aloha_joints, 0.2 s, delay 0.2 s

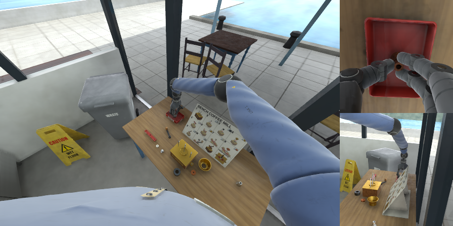R joints 78 -10 -123 46 -59 11 2, 853 185 43, -1 1 -100, -88 48 1, 1, tips 0 -14 176, 15 10 178, -15 9 177. Torso joints 899. Camera 132 21 950, 61 18 -77, 29 -96 0
[1.358, -0.181, -2.140, 0.811, -1.023, 0.199, 0.041, 0.01, 0.000, -0.014, 0.176, 0.015, 0.010, 0.178, -0.015, 0.009, 0.177, 0.899]

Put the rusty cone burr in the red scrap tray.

[1.358, -0.178, -2.140, 0.818, -1.022, 0.193, 0.043, 0.14, 0.000, -0.024, 0.177, 0.015, 0.023, 0.178, -0.015, 0.022, 0.178, 0.899]
